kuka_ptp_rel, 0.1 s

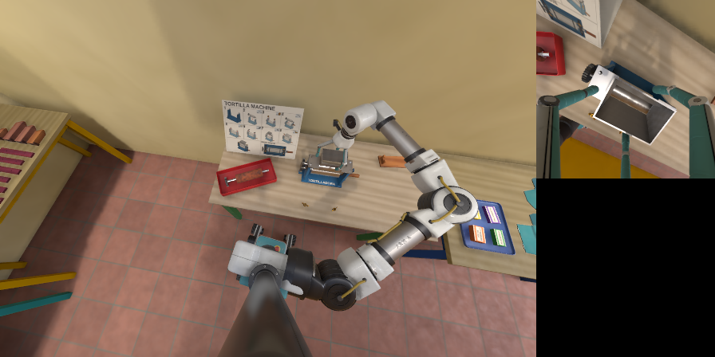R joints 117 41 -108 87 -73 88 -54, 569 -167 229, 1 2 -100, 11 -99 -1, 115, tips 0 -64 200, 55 32 200, -55 32 200. Torso joints 320. Base. Camera 83 8 1019, 34 11 -93, 28 -96 -1

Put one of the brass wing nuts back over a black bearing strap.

PTP_REL {A1 0.81, A2 -0.12, A3 0.41, A4 -0.52, A5 0.57, A6 1.11, A7 -0.27}
GRIP(116.1)
